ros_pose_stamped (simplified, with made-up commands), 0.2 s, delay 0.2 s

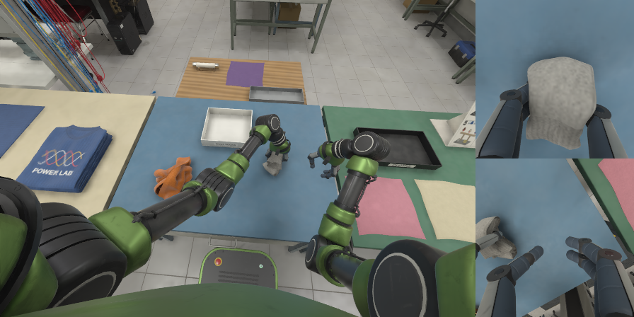R 486 -286 937, 0 0 -100, -57 -82 0, 34, tips 0 -26 145, 12 25 147, -12 25 146. L 587 -134 820, 0 0 -100, -31 -95 0, 13, tips 0 15 147, 12 -14 148, -12 -15 148. Base. Camera 102 5 1601, 52 5 -85, 9 -100 0
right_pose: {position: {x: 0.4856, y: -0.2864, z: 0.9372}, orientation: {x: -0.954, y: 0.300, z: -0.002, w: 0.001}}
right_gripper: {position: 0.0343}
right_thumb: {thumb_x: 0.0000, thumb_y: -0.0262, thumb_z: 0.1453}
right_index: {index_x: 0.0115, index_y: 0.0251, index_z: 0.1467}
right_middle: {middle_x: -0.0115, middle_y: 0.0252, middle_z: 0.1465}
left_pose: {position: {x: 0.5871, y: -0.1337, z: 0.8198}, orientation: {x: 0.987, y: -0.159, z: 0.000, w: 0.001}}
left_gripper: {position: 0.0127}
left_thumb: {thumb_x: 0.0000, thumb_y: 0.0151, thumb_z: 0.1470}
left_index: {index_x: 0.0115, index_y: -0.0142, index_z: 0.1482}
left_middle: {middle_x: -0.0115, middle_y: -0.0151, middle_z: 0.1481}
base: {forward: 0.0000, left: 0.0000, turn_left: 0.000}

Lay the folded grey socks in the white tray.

right_pose: {position: {x: 0.4857, y: -0.2862, z: 0.9372}, orientation: {x: -0.954, y: 0.300, z: -0.001, w: 0.001}}
right_gripper: {position: 0.0339}
right_thumb: {thumb_x: 0.0000, thumb_y: -0.0260, thumb_z: 0.1452}
right_index: {index_x: 0.0115, index_y: 0.0248, index_z: 0.1467}
right_middle: {middle_x: -0.0115, middle_y: 0.0260, middle_z: 0.1468}
left_pose: {position: {x: 0.5910, y: -0.1280, z: 0.8571}, orientation: {x: 0.987, y: -0.159, z: 0.000, w: 0.001}}
left_gripper: {position: 0.0000}
left_thumb: {thumb_x: 0.0000, thumb_y: 0.0108, thumb_z: 0.1458}
left_index: {index_x: 0.0115, index_y: -0.0094, index_z: 0.1465}
left_middle: {middle_x: -0.0115, middle_y: -0.0091, middle_z: 0.1462}
base: {forward: 0.0000, left: 0.0001, turn_left: 0.000}
